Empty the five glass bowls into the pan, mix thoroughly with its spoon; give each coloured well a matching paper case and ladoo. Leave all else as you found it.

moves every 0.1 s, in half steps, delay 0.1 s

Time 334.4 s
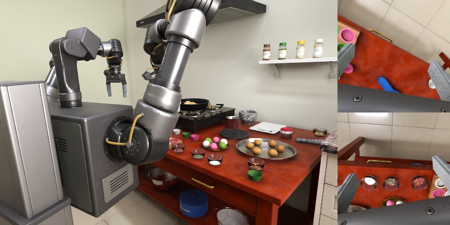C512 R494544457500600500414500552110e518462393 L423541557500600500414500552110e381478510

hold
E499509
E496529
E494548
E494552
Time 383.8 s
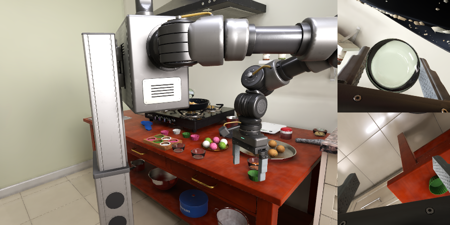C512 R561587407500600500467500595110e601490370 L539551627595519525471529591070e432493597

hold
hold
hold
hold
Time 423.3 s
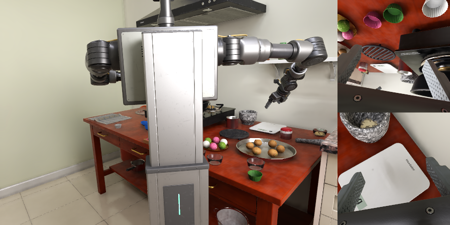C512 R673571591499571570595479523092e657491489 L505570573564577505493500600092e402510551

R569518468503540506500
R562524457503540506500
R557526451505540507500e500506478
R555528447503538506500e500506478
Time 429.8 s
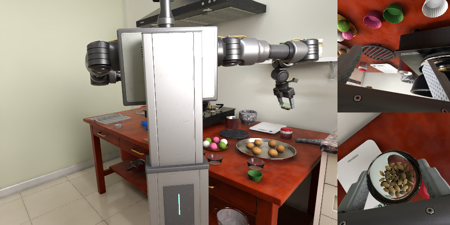C512 R681569570538590520535506406070e656491498 L505570573564577505493500600092e402510551

R498498500
R498498500
R492494503500502502500
R477486506499504506500
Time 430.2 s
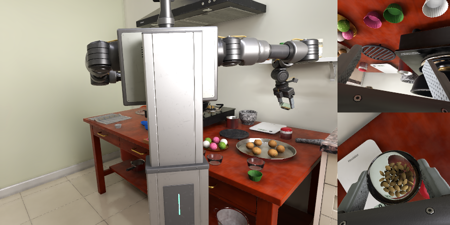C512 R681569570538590520534506406069e656491498 L505570573564577505493500600092e402510551

R454474516497508510500
R429462526495512514500
R417462531495514516500e483484559 Le500500500
R419468531495512512500e481468557 Le500500500
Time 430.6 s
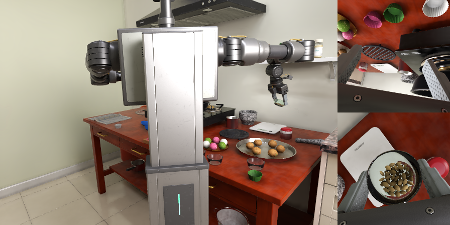C512 R668563575531594515527507404070e653489506 L505570573564577505493500600092e402510551

R425474527495510510500e479458552 Le500498500
R421478527495508510500e475456554
R409480532495508510500e468456561
R396484541497508508500e460458571
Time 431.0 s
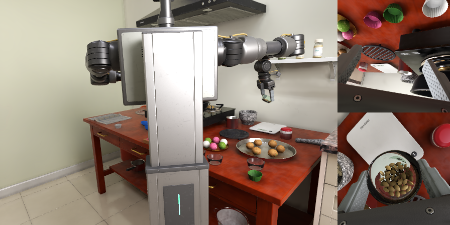C512 R651558581525596511520506402070e648480518 L505570573564577505493500600092e402510551

R390488544497506508500e454452570
R388492544497506508500e447456572
R390492542497506506500e439456573
R392494541497504506500e436466571
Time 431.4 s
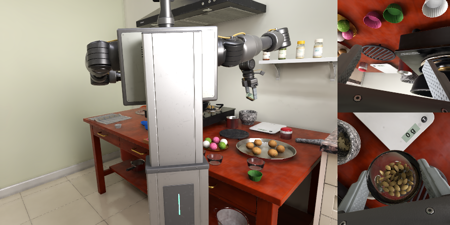C512 R628556591521597508515505401070e637471534 L505570573564577505493500600092e402510551

R392494543499504506500e432468566
R392496543499506506500e428472564
R390494544497506508500e422478563
R390494542497504508500
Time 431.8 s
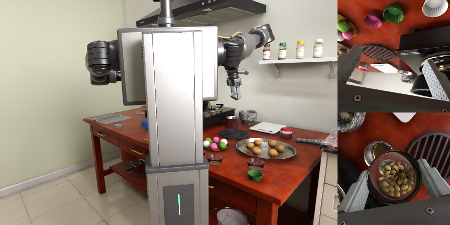C512 R605555600517598506511504401070e621465547 L505570573564577505493500600092e402510551

R390494542499504506500
R392494543499504506500
R392494543497506506500
R390494542497506506500e402494545
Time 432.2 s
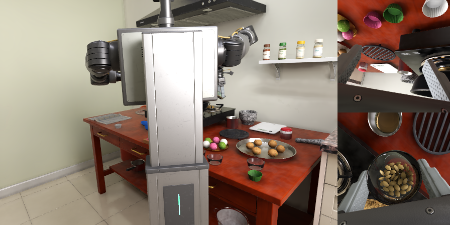C512 R582554609513599504507503400070e604466559 L505570573564577505493500600092e402510552

R390494542499504506500e396486539
R390492544499504506500
R390492544499506506500
R392494543499506506500
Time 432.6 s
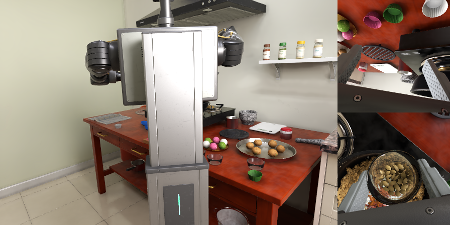C512 R559553618510600502503501400070e581465566 L505570573564577505493500600092e402510551

R394494543499504506500
R400496539499504508500
R411496534499504512500
R438498525498504520500
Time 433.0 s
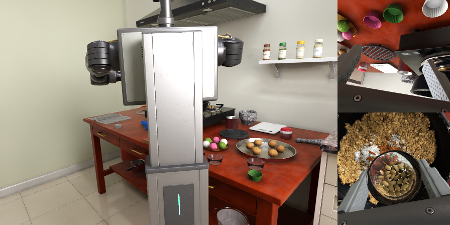C512 R538552626503600500500500400070e558471569 L505570573564577505493500600092e402510551

R475502514499502530500
R502504504501500538500
R512502501502500542500
R510500499502500542500
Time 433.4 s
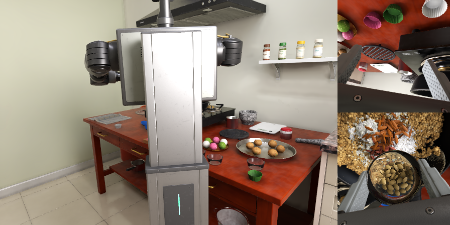C512 R534553628479598500499500400070e570474570 L505570573564577505493500600092e402510551

R506500499500500540500
R502498500500500540500
R504498500500500542500
R508498499500500542500
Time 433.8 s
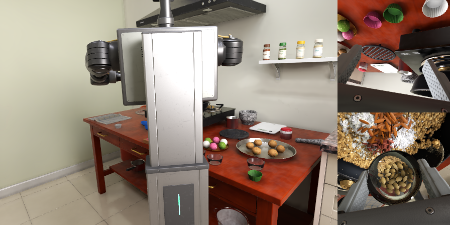C512 R535553628452588500499500400070e587480567 L505570573564577505493500600092e402510551

R510498499500500542500
R510498499500500540500
R508496499500500540500
R506496499500500540500
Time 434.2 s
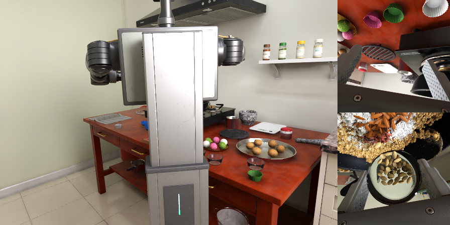C512 R537552628429570501499500400069e599490564 L505570573564577505493500600092e402510551

R506496501500500540500
R508498501500500540500
R510498499500500542500
R510498499500500540500e515550485
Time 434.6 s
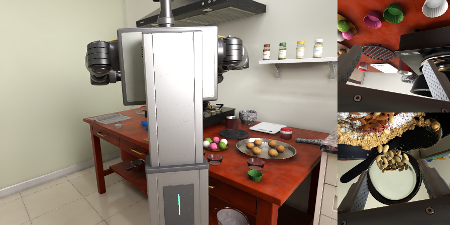C512 R539552628411546501499500400069e603500561 L505570573564577505493500600092e402510551

R508496499501500538500
R508496499499500532500
R506498499500500524500
R502498500501500512500
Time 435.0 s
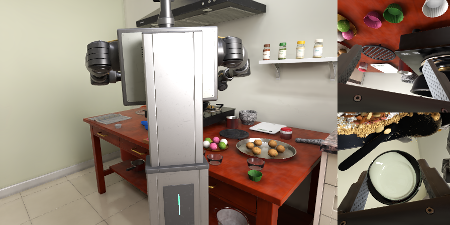C512 R541551628403524501499500400069e604509560 L505570573564577505493500600092e402510551

R500498500
hold
R500500498500500500500
hold
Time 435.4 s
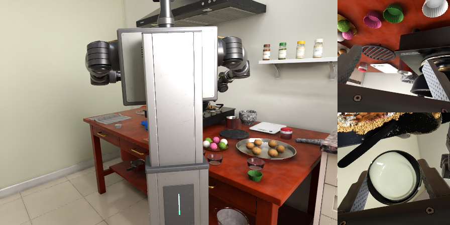C512 R541551628403523501499500400069e604509559 L505570573564577505493500600092e402510551

R500500500
hold
hold
R498500500500500496500
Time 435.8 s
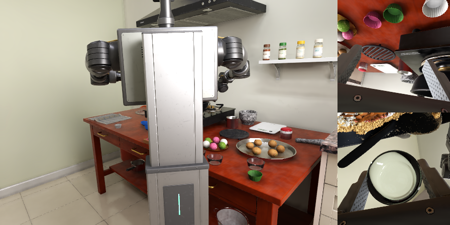C512 R541551628403523501499500400069e603509559 L505570573564577505493500600092e402510551

R496500500499500488500
R492502499500500478500
R490502497499500468500
R491502493499500462500
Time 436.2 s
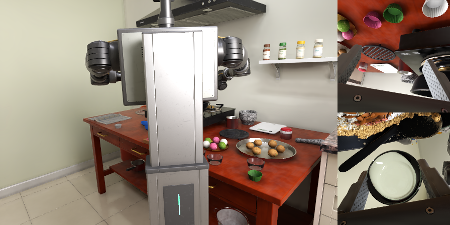C512 R539552628407536501499500400069e604504560 L505570573564577505493500600092e402510551

R491498485500500460500
R488492457499500462500
R486484429501500466500
R488478405502500476500
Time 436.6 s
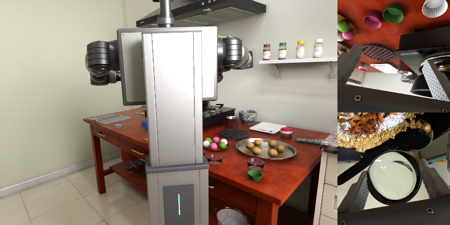C512 R537551620420560501499500400069e612496557 L505570573564577505493500600092e402510551

R489474393501500488500
R498474385499498494500e573494442
R514476389498496496500e569488444
R535480397500496496500
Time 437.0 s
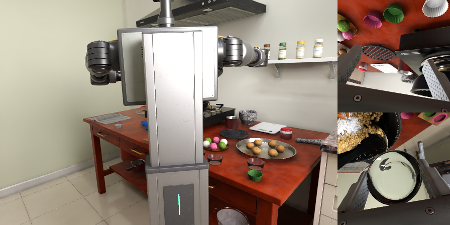C512 R537546597425567501499501400069e627494546 L505570573564577505493500600092e402510551

R559486405503496494500
R579492421503496490500
R594496434503494488500
R603498445503494488500
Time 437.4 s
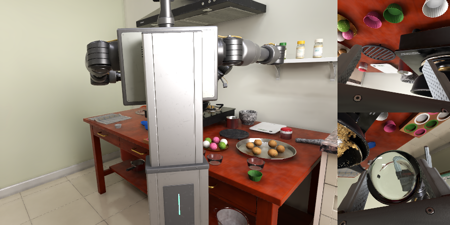C512 R552544580430571502502504400069e641491530 L505570573564577505493500600092e402510551

R607500451503494488500
R609502453503494488500
R609502453503494488500
R611502454503496488500
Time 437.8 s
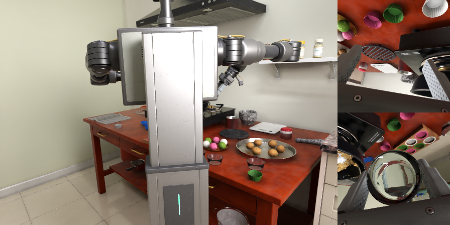C512 R575544570437577502506507400069e650489514 L505570573564577505493500600092e402510551

R608502455503496488500
R606502455503496488500
R608500455503494486500
R611502454503494486500
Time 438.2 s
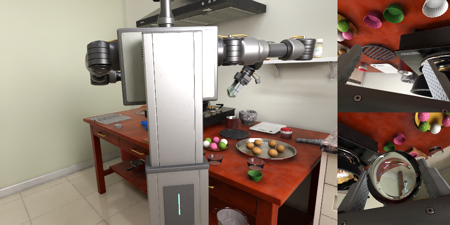C512 R598544560444583502509509401069e655487500 L505570573564577505493500600092e402510551

R604502457503496488500
R569504472503498492500
R535504487
R516502495500498496500
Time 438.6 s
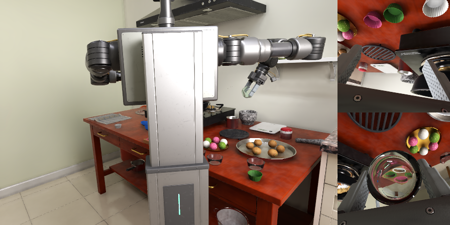C512 R613545554449586503512511401069e657487492 L505570573564577505493500600092e402510551

R514500497
R514502497
R516502495500500498500
R517502493502498496500e501498492
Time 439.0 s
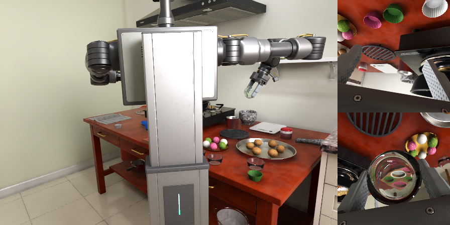C512 R616546553451587503513511401069e657487491 L505570573564577505493500600092e402510551

R514500495e501498490
R514500495500500498500e501496492
R514502495500500496500e501496494
R514502495500498496500e501494494
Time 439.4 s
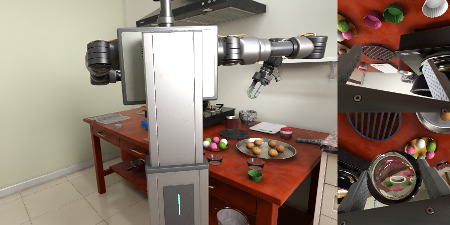C512 R619546552453588504514511402069e657486489 L505570573564577505493500600092e402510551

R514502495e499492494
R516502495500500498500e501484494 Le500500502
R514502495502500496500
R531506493503498492500
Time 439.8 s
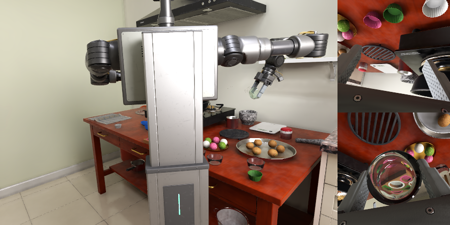C512 R623547551455589504515512402069e657484488 L505570573564577505493500600092e402510551

R567518488505494484500e500470482
R600534485508492475500e498450476
R612544488511490469500e493438483
R611548496513488465500e495456488
